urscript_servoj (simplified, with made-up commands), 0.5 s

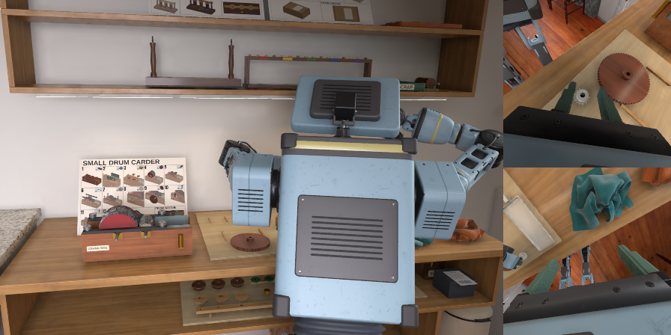R joints 138 49 -85 120 -64 102 -106, 381 -205 280, 0 0 -100, 0 -100 0, 110. L joints 119 21 -112 105 119 -102 42, 329 153 72, -53 43 -73, 63 78 0, 41. Torso joints 434. Base. Camera -1116 146 654, 97 9 -24, 10 -99 2
right: servoj([2.4093, 0.8546, -1.4775, 2.0872, -1.1141, 1.7821, -1.8463])
right: rq_move(0)
left: servoj([2.0849, 0.3724, -1.9491, 1.8375, 2.0850, -1.7784, 0.7269])
left: rq_move(160)
set_torso([0.434])
set_base([0.000, 0.000, 0.0000])

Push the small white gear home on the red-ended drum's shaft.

left: servoj([2.0283, 0.3883, -1.9660, 1.7313, 2.2028, -1.7838, 0.8284])
set_base([0.000, 0.000, -0.0002])
